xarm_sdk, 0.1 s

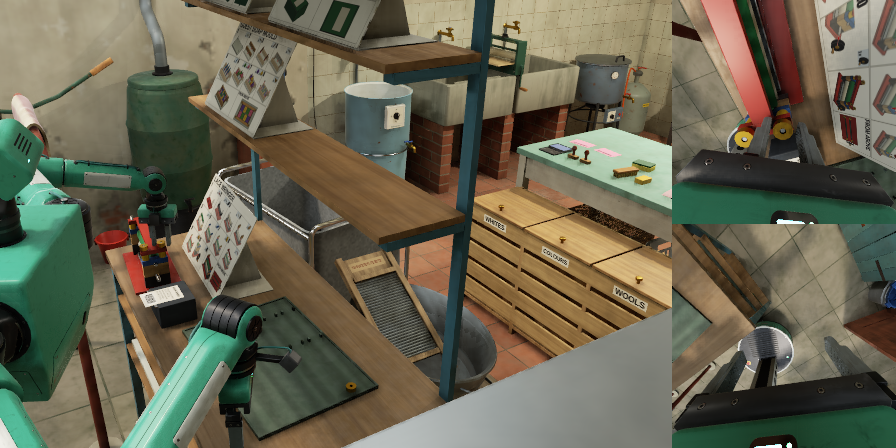R 506 -278 1186, 0 0 -100, 0 -100 0, 110. L 166 713 1024, 0 -1 -100, 100 -6 0, 35. Base. Camera 621 -1097 1957, 5 90 -44, 100 -5 0
right.set_servo_cartesian([505.9, -278.2, 1186.3, 180.0, 0.1, 0.0])
right.set_gripper_position(850)
left.set_servo_cartesian([166.4, 712.7, 1023.8, -179.9, 0.4, 86.7])
left.set_gripper_position(269)
base.move(0.0, 0.0, 0.0)

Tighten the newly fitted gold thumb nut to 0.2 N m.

right.set_servo_cartesian([505.8, -278.4, 1185.9, 180.0, 0.1, 0.0])
left.set_servo_cartesian([166.0, 713.2, 1024.6, -179.8, 0.5, 113.0])
